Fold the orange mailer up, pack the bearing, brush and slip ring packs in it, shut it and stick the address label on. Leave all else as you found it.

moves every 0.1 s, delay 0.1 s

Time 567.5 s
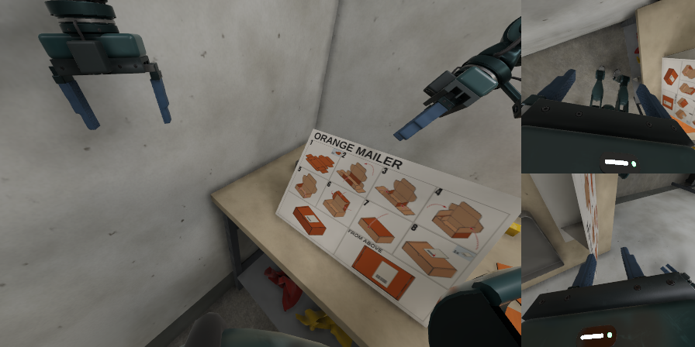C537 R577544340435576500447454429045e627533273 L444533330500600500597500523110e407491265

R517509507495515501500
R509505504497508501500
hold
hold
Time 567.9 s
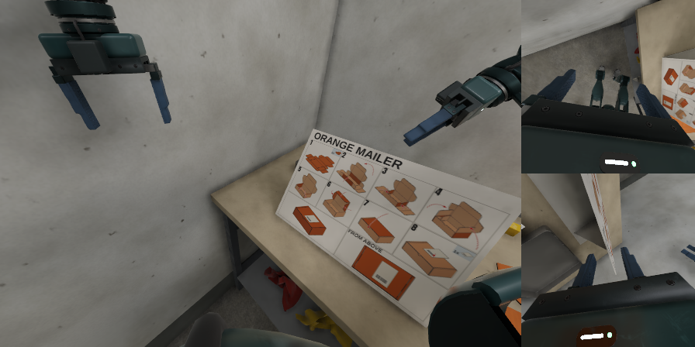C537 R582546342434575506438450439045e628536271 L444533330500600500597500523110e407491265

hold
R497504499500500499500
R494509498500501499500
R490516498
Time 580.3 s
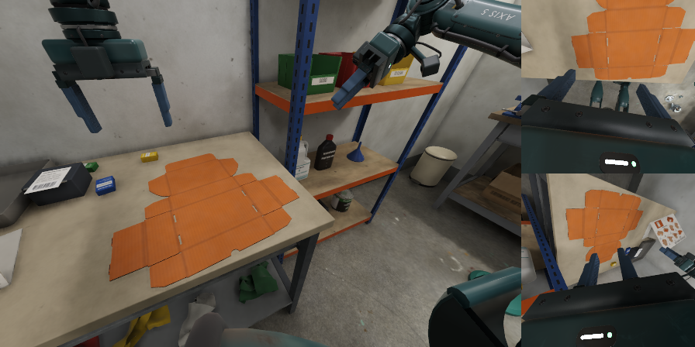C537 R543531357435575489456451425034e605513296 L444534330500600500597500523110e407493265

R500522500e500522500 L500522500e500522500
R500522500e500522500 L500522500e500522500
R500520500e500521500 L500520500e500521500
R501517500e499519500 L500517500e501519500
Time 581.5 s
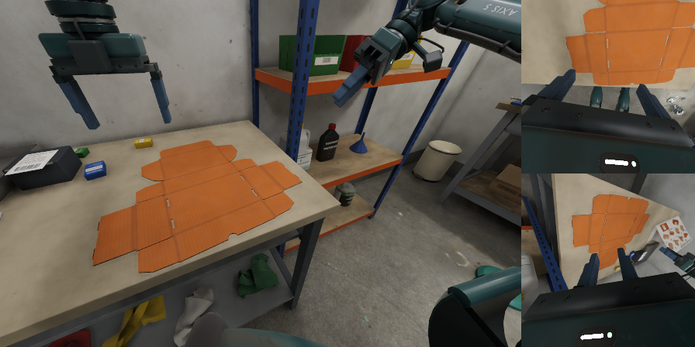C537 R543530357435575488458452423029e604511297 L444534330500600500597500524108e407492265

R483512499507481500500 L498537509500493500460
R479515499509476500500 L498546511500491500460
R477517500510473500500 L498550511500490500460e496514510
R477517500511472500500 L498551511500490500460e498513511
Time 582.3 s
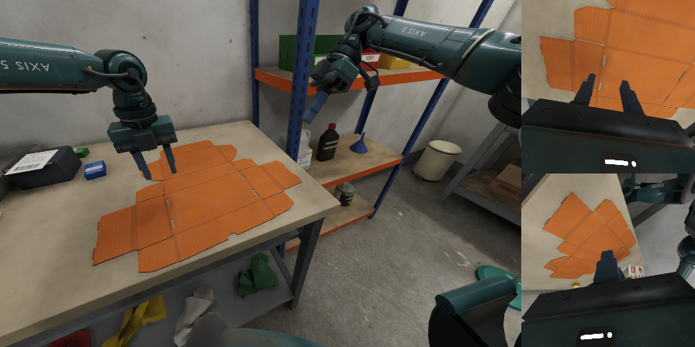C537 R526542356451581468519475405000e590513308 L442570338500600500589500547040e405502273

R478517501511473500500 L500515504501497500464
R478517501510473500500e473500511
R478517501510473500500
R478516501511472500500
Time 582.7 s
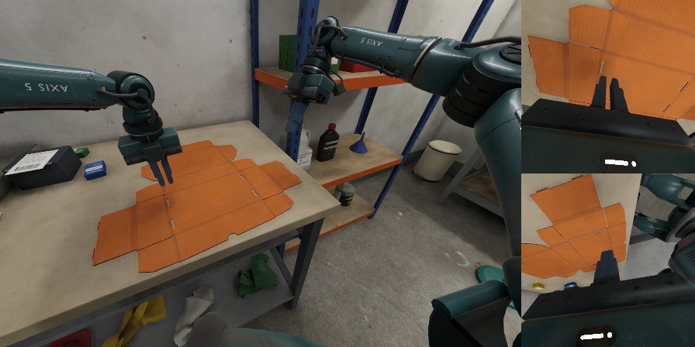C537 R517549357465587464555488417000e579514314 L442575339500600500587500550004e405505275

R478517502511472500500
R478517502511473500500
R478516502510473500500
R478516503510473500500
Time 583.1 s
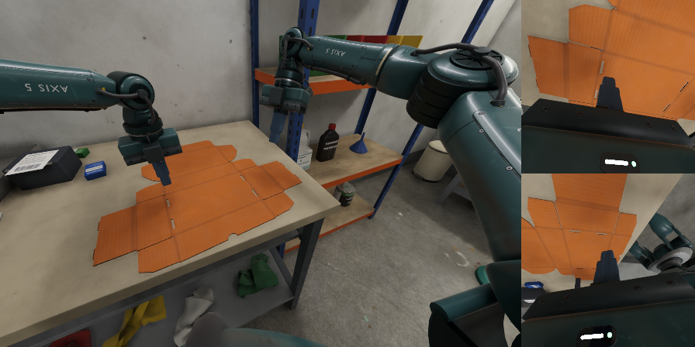C537 R507556357479592467583499445000e568516317 L442575339500600500587500550000e405505275

R477517503511473500500
R477517503511473500500e478501501
R478516503510472500500e477500500
R478516504510473500500
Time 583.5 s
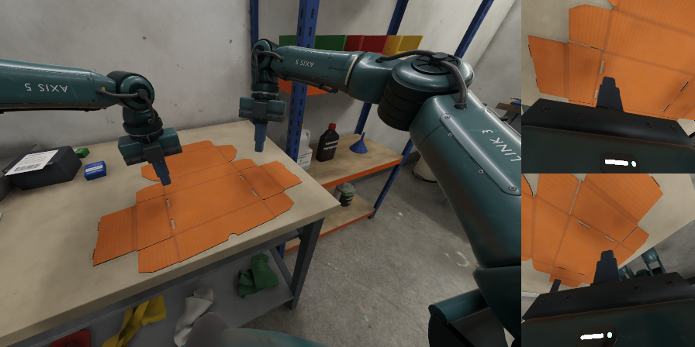C537 R497564359492597477599505487000e555517319 L442575339500600500587500550000e405505275

R477517504511473500500
R476517504511473500500
R476516504510472500500
R477515504510473500500
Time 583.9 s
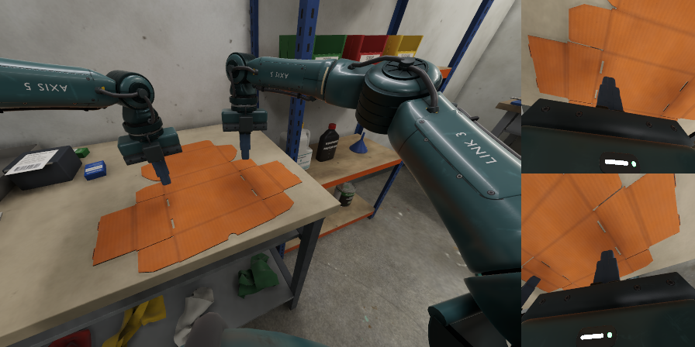C537 R488570360498599489597504522000e549518319 L442575339500600500587500550000e405505275

R481513503509478500500
R486510502506485500500
R493505502503492500500
R498501501
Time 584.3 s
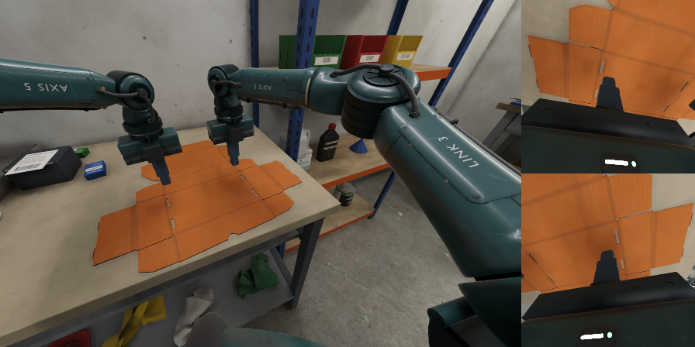C537 R481575361500600499587500549000e543520319 L442575339500600500587500550000e405505275

hold
hold
R500509500 L501509501
R500519500 L502519501
R501532501 L503532501
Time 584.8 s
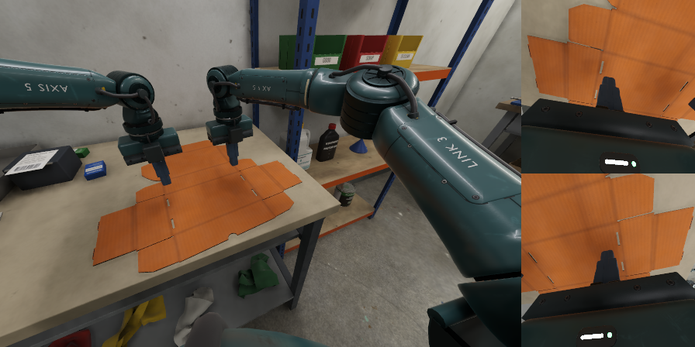C537 R480578361500600500587500550000e543522320 L443578340500600500587500550000e405507276

R501537501 L504537501
R501530501 L503531501
R501518500 L501519501
R500510500 L500510500e498508503
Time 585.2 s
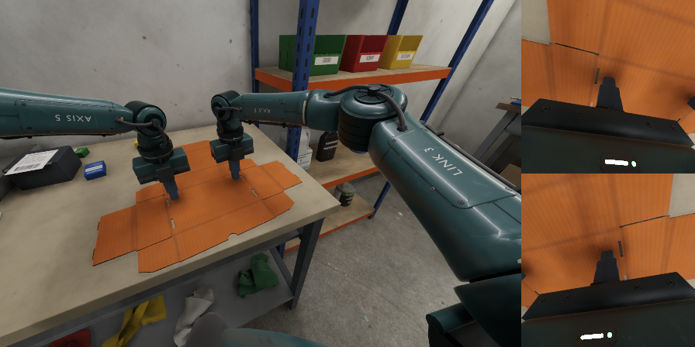C537 R481590362500600500587500550000e544528321 L444590340500600500587500550000e405512279

R501509500500501500500 L501509500500501500500e497510503
R505510498500504500500 L503509503499504500500
R511510496499507499500e511498501 L506509506499507500500
R519510492498511499500e519495501 L510509511500512500500
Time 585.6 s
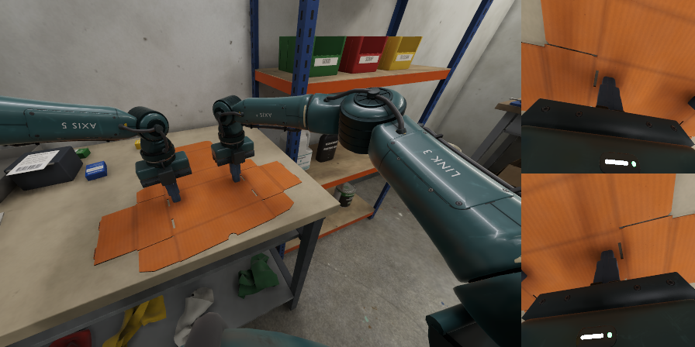C537 R481591362499600502588500547000e546527322 L444591341500600500588500547000e405514281

R525510490498515499500 L514510516500515500500
R527510489499517499500 L516510518500517500500
R526510489499517498500 L517510517500517500500
R522511489498514498500 L515509514500514500500
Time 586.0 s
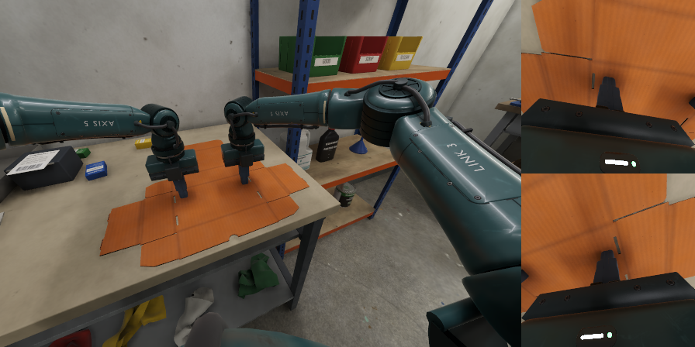C537 R488591359498600502595501530000e554524322 L449591345500600500595501530000e409517285

R517510492498510499500 L512509511501510500500
R511509495498506498500 L508508507501506499500
R507506497498502498500 L504505504
R504500499 L502499502
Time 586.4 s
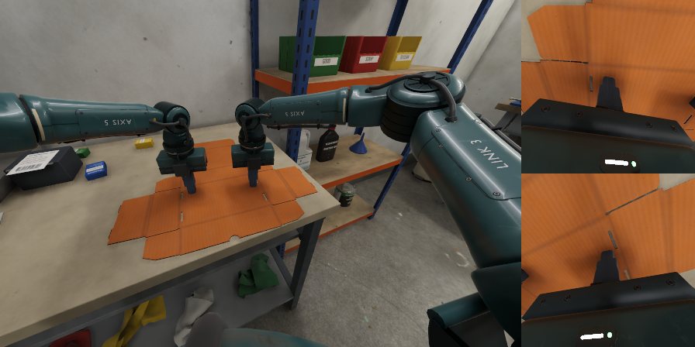C537 R494591356499600501599501515000e561522321 L453591349500600500599500515000e413519287

R502493501 L499492502
R497483508499499499500 L488482504500499500500
R490476516500498500500 L474477506500498500500
R484482527500497500500 L461484508500498500500
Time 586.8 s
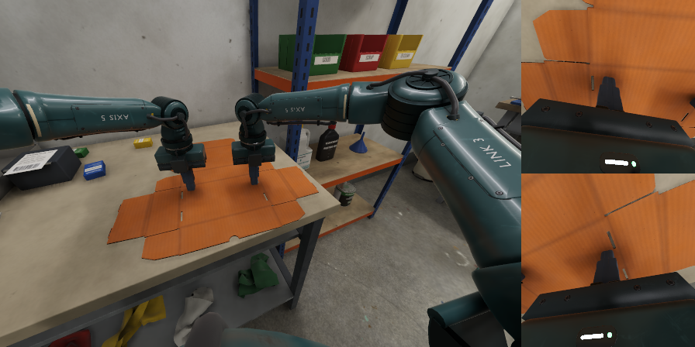C537 R494586358500600500599500516000e558521320 L450586350500600500599500516000e412517285

R480492533500496500500 L453494510500497500500
R482499529500496500500 L449500511500497500500
R487500522501497500500 L451501510500497500500e490506497
R494499512 L460501508
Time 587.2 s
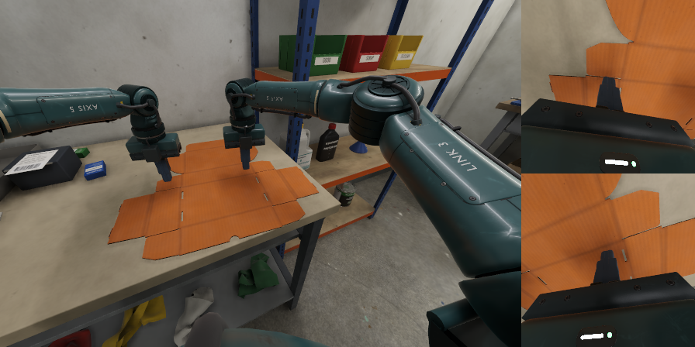C537 R487583369500600499598500521000e543525320 L430583354500600500598500520000e406520283

L471500506500498501500
L485500503
L495500501
hold
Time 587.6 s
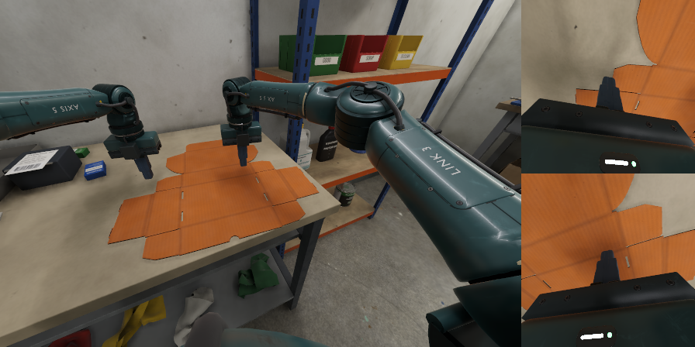C537 R486583371500600500598500522000e542526320 L420583356500600500598500522000e405521283

hold
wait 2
R499500500
hold
hold
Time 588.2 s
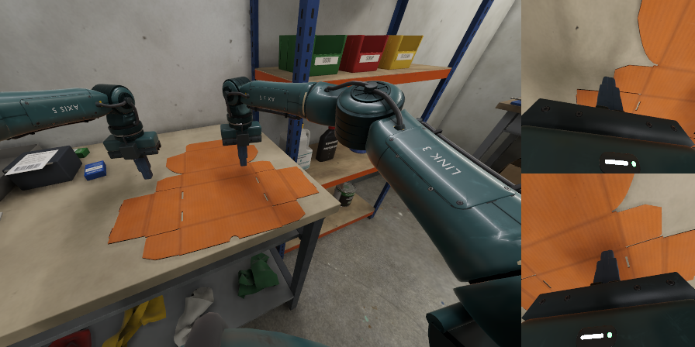C537 R486583371500600500598500522000e542526320 L420584356500600500598500522000e405521283

hold
R495511505500494500500 L500509493500495500500
R491520508500490500500 L499518486501490500500
R493521506500492500500 L498520489501492499500
R498515503 L500515496500497499500
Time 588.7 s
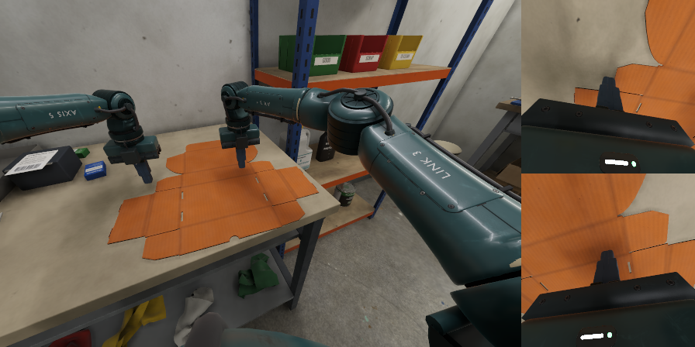C537 R484587373500600500596500529000e538529320 L420587353499600500596501529000e402521281

R501511501 L503510500
R500509501 L503507501
hold
L501503501
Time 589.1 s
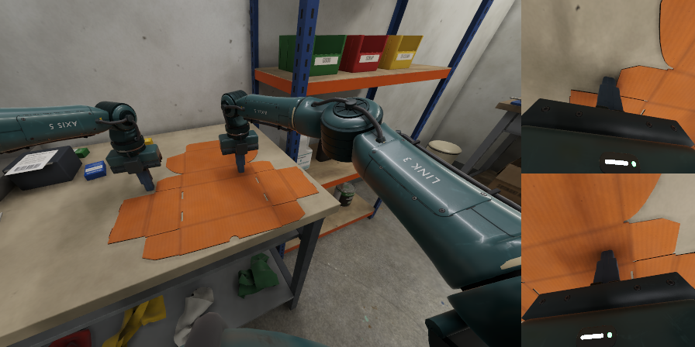C537 R484591374500600500595500531000e537532321 L420592353500600500595500531000e401523281

hold
hold
L506503502
L511503504
L511502504500500500500
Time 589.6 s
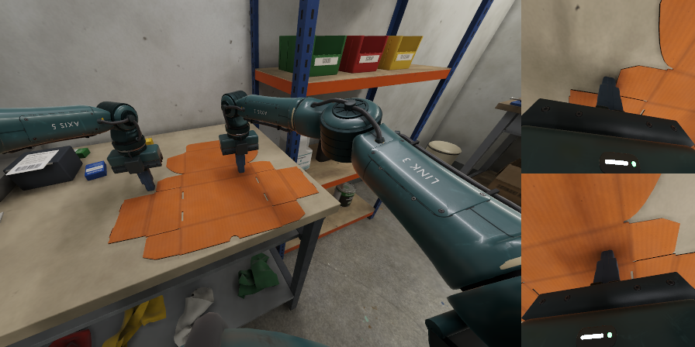C537 R484591374500600500595500531000e537532321 L422592353500600500595500531000e402523282

L506501502
R499506500 L506498502
L506494502
L508488503
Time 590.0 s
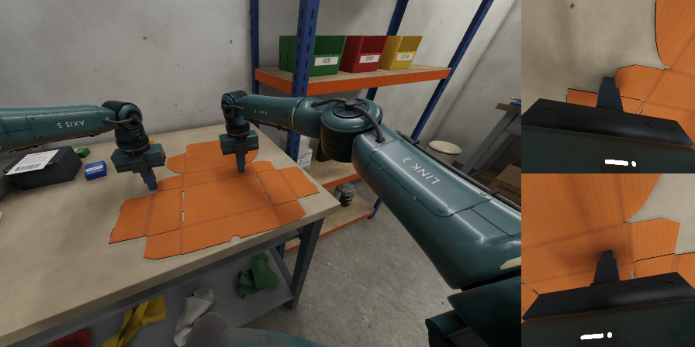C537 R484591374500600500595500531000e537532321 L422591353499600500595501532000e403523282

L509484504
L512482504
L515481505
L518481506
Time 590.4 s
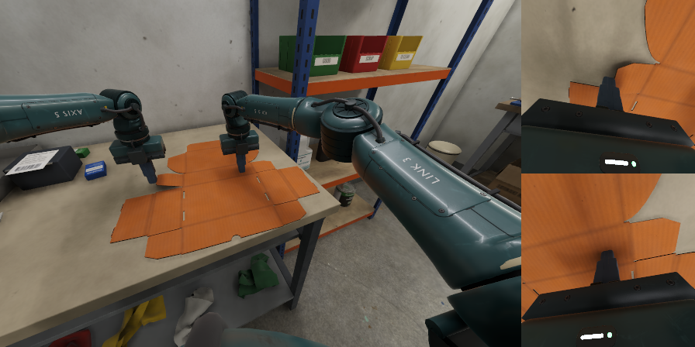C537 R484591374500600501595500531000e537532321 L425583354498600500595502532000e405519283

L521484507
L528486510e520493508
L536490512
L540499514
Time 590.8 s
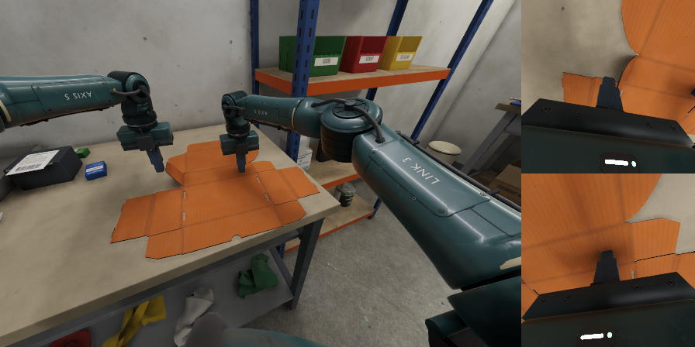C537 R484591374500600501595500531000e537532321 L435577358499600500595501531000e413517286

R498506499499500500500 L538507514
L534518513
L528526510
L514533506
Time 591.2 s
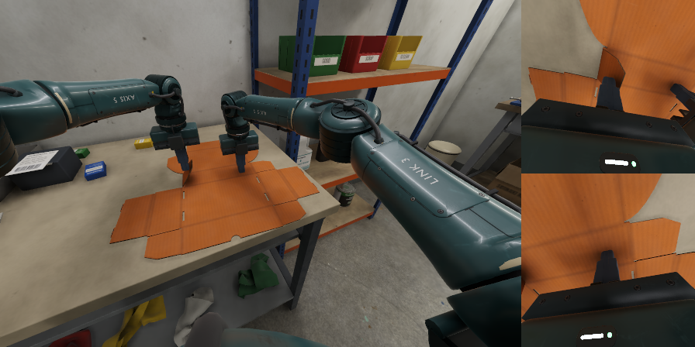C537 R484591374500600500595500531000e536532321 L448581362500600500595500531000e422520291

R498505499 L503534502
R500499499 L497523500
R505493501 L498509500
R521492508
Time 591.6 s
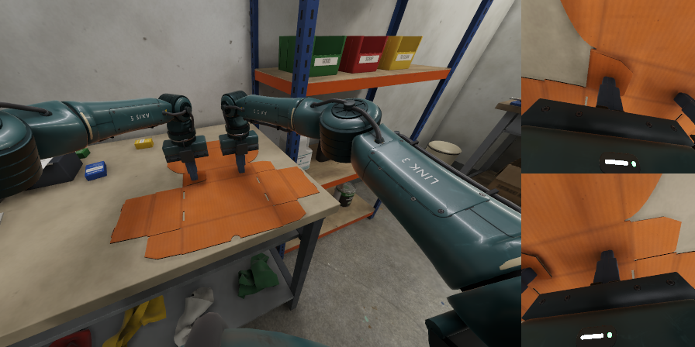C537 R485590374500600500595500531000e538531321 L451590363501600501595499531000e424526293

R537497513
R546501516
R546501516e531495502
R546501516
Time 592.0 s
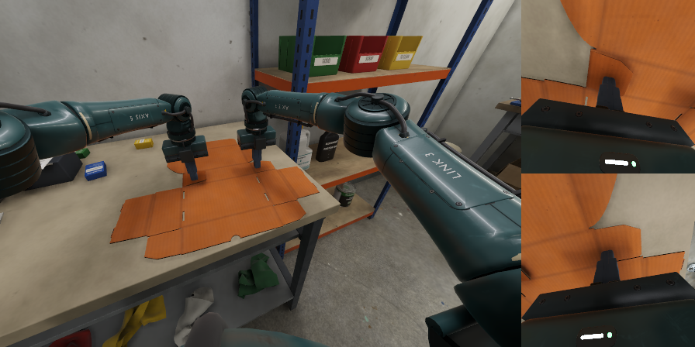C537 R502589380500600500595500531000e550529322 L451590363501600501595499531000e423526293

R543502515
R528506510
R509511504
R498511501
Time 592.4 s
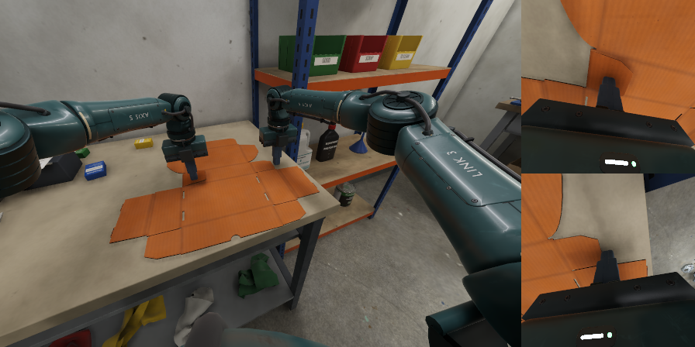C537 R514591384500600500595500531000e557530323 L451590363501600501595499531000e423526293

R496509500
R492505498
R488504497
R487504497
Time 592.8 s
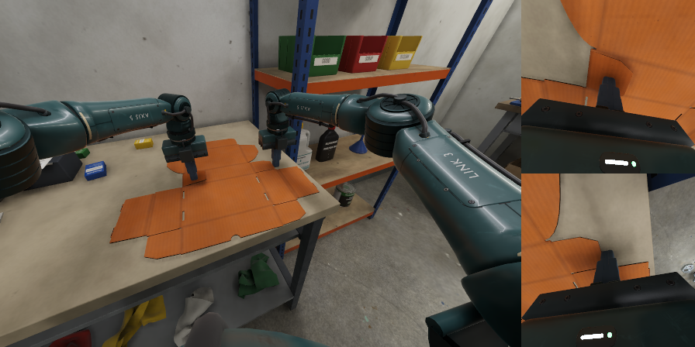C537 R513592384501600501595499531000e556530323 L450590363500600501595499532000e423526293

R488502497
R489499497
R490496497
R489489497
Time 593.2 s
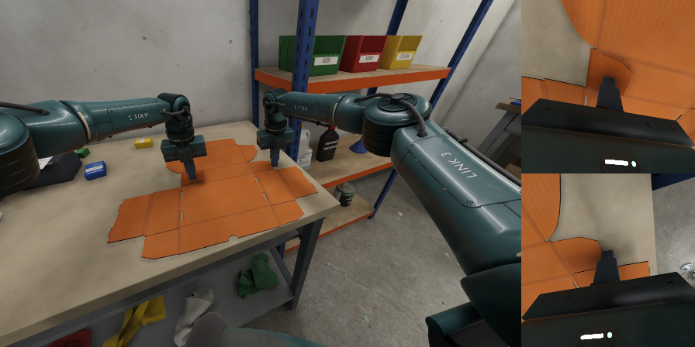C537 R512591383502600501595498531000e556530323 L449590363500600500595500532000e423526292

R487484496
R484482495
R482482495
R479483494
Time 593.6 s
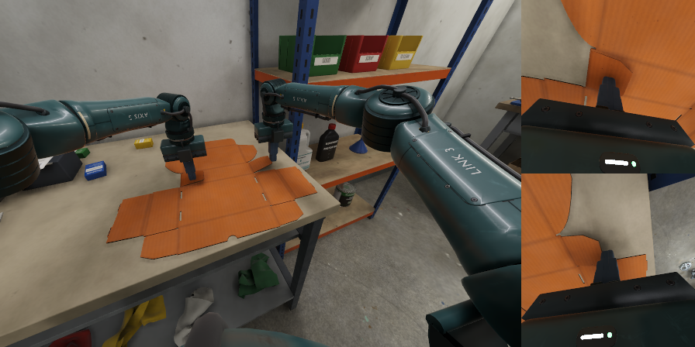C537 R510583383502600501595498530000e554527322 L449590363499600500595500532000e423526293

R476485493
R468488491
R461492488
R459500488
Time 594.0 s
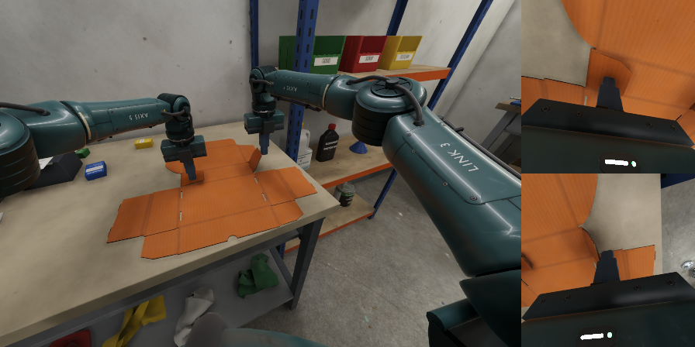C537 R501577380501600500595499531000e549524321 L449590363500600501595500532000e423526293

R462507489
R466518490
R472526492
R485531496
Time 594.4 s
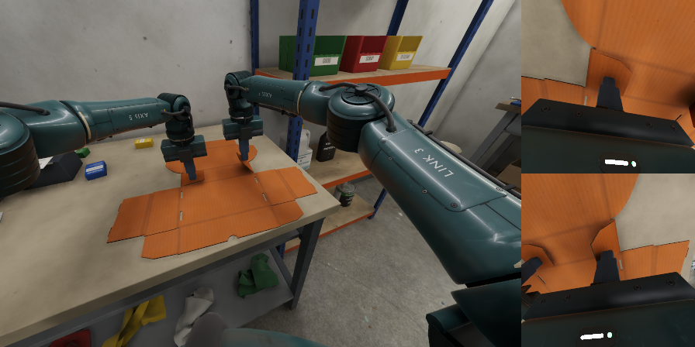C537 R485582374500600500595500531000e537528320 L450590363500600501595500532000e423526293

R496531500
R502520502
R502507502 L502507500
R507497503 L498499498
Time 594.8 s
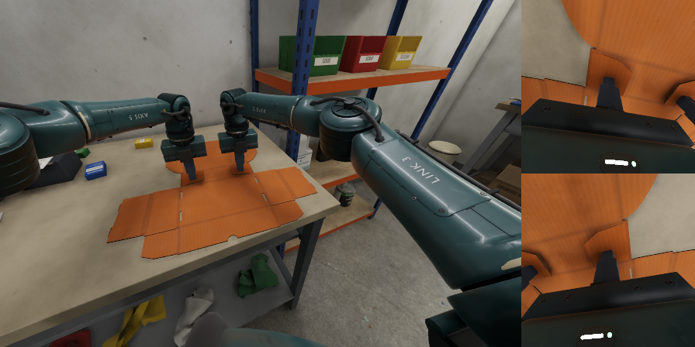C537 R483589374499600500595501531000e537531321 L449590363500600501595500532000e423526293

R515488506 L491489496
R528479510 L476478491e481482489
R537474510 L464472486e472477483
R546481505e542482501 L459479477
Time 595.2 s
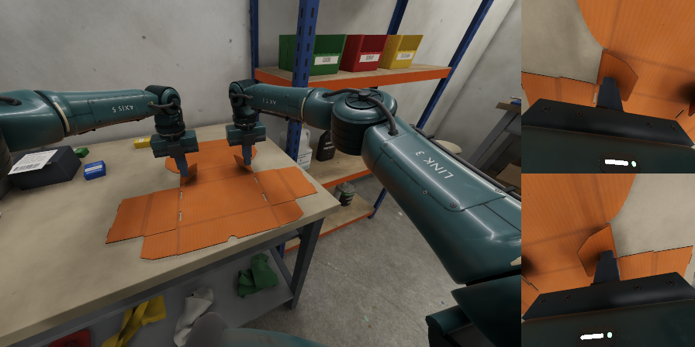C537 R494582377500600500595500531000e544527321 L441582359500600500595500532000e416519288

R551491498e551484500 L460490469
R552499492 L463497463
R551502488 L466501459
R551503487 L467504458
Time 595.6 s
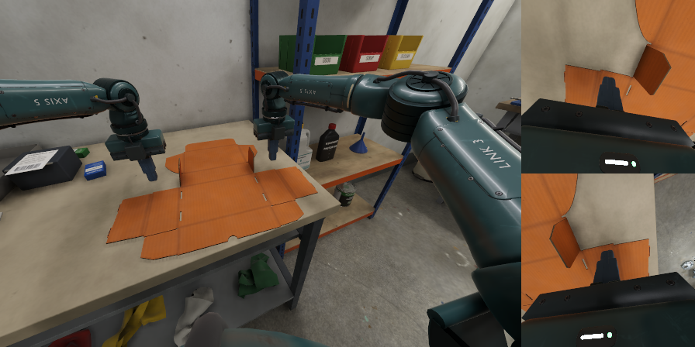C537 R515580375500600500595500531000e567522320 L425580344500600501595500531000e398514274

R551504486 L467505458
R549509485499500500500 L469509458
R545515484 L473514460e468511463
R534518486 L482518468e476515473
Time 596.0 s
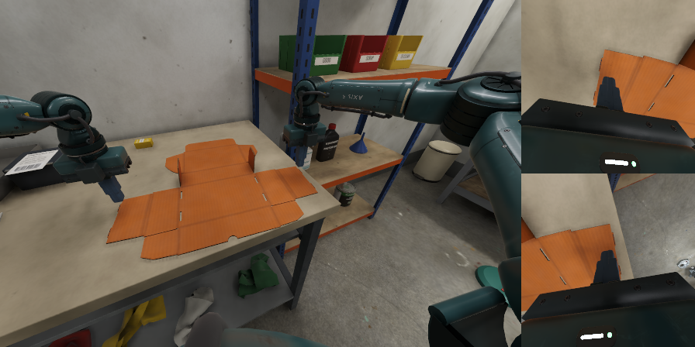C537 R536584369500600500595500531000e587523314 L412583327500600501595500531000e382515258

R521517489 L490518479
R509512494 L496511490
L499505496
hold
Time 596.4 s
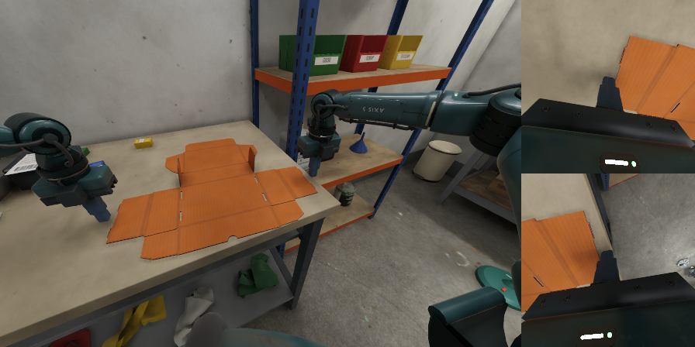C537 R541588366500600500595500531000e593525311 L409588321500600500595500531000e378518254

R500500500
R500501500 L499501501
R499506500 L497506501
R498511501 L496511501
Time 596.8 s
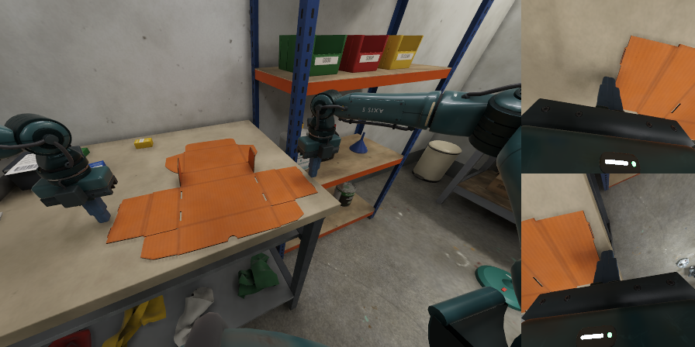C537 R541589366500600500595500531000e593525311 L409588322500600500595500532000e378518254

R497512500e497501502 L498512501
R495508499 L502508502
R492506497 L507504503
R488505496 L511504504
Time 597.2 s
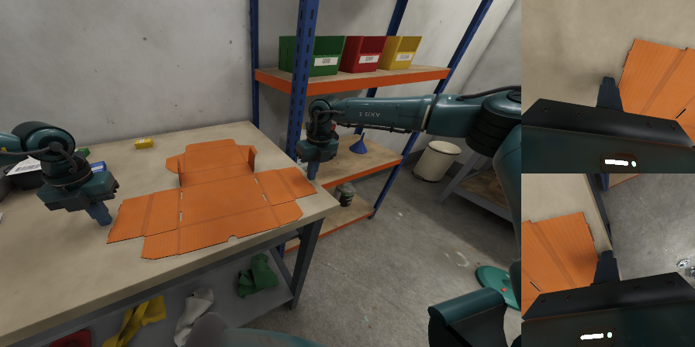C537 R540591366501600501595499531000e592525312 L408592322499600500595501532000e378520255

R488503496 L510501504
R492499497 L506498503
R494493498 L504491502
R493485498 L506483502
